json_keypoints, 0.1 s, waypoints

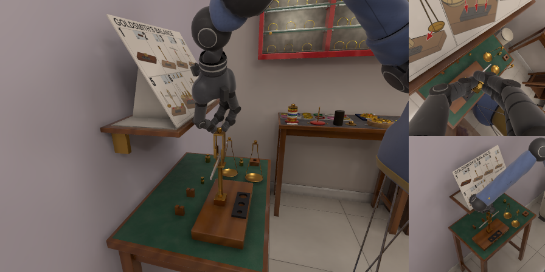R 688 20 285, 5 -50 -87, -77 -58 29, 0, tips 0 -9 175, 15 2 175, -15 21 178. Base. Camera 616 605 462, 17 -93 -33, -99 -16 -4
{"arm": {"points": [682.1, 79.5, 389.0, 695.6, 25.8, 282.1, 680.3, 14.2, 287.8], "thumb": [0.0, -8.9, 175.2], "index": [15.2, 1.9, 175.0], "middle": [-15.2, 21.0, 178.3]}, "base": [0.0, 0.0, 0.000]}

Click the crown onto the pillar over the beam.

{"arm": {"points": [682.5, 79.1, 372.0, 696.1, 25.5, 265.0, 680.8, 14.0, 270.7], "thumb": [0.0, 5.4, 167.9], "index": [15.2, -4.4, 172.0], "middle": [-15.2, 5.6, 172.8]}}
